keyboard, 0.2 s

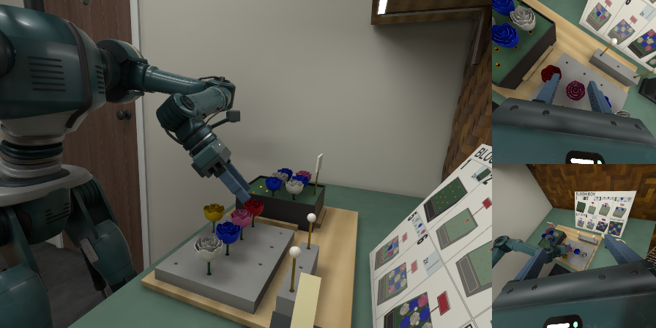R -200 -170 323, 82 50 28, 25 12 -96, 110. L 3 184 536, 67 74 -3, -3 -1 -100, 54. Base. Camera 322, 1 23 97, 100 -4 0

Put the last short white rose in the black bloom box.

L> a19 f4 s39 e7
